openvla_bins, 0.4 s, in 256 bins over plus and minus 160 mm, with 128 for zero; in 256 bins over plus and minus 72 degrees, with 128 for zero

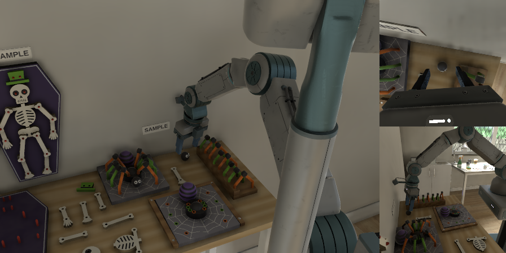R -9 70 1390, -16 75 65, 77 -31 55, 64. Base. Camera 846, 2 -85 -52

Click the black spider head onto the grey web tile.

128 130 129 128 128 128 149 128 128 128
